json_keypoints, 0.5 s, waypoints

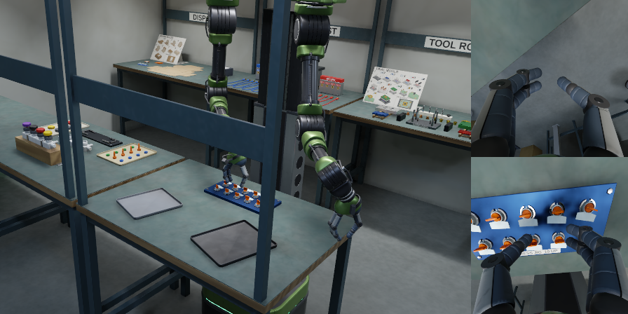R 243 10 889, 0 -2 -100, -2 -100 2, 53, tips 0 -37 147, 12 34 147, -12 34 147. L 378 580 912, 0 0 -100, -75 66 0, 24, tips 0 21 145, 12 -20 147, -12 -20 146. Base. Camera 1707 1076 1727, -75 -55 -37, -60 80 4
{"right": {"points": [242.7, 12.7, 1009.4, 244.2, 46.9, 888.7, 242.4, -26.3, 890.2], "thumb": [0.0, -36.6, 146.8], "index": [11.5, 34.0, 146.9], "middle": [-11.5, 33.5, 147.0]}, "left": {"points": [378.0, 579.7, 1032.4, 361.8, 594.4, 912.4, 394.8, 565.2, 912.4], "thumb": [0.0, 21.2, 145.3], "index": [11.5, -20.1, 146.9], "middle": [-11.5, -19.7, 146.3]}, "base": [0.0, 0.0, 0.000]}

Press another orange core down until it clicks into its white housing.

{"right": {"points": [214.8, 11.6, 995.0, 215.7, 45.7, 874.4, 214.5, -26.8, 875.7], "thumb": [0.0, -35.0, 145.6], "index": [11.5, 34.3, 147.0], "middle": [-11.5, 33.0, 147.0]}, "left": {"points": [378.4, 579.5, 1031.9, 362.3, 594.1, 911.8, 395.2, 565.1, 911.9], "thumb": [0.0, 20.5, 145.2], "index": [11.5, -20.7, 146.9], "middle": [-11.5, -19.4, 146.4]}, "base": [0.0, -0.3, 0.000]}
